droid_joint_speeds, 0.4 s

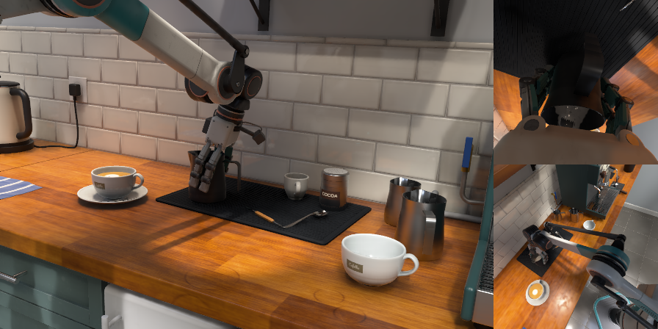R joints -39 76 115 17 95 74, 635 577 58, -26 17 -95, -57 -82 0, 87. Torso joints 266. Camera 391 -579 391, 27 93 -24, 96 -27 4

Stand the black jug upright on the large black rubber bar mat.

[0.00, 0.02, -0.01, 0.00, 0.00, 0.00, 0.05, 0.000]
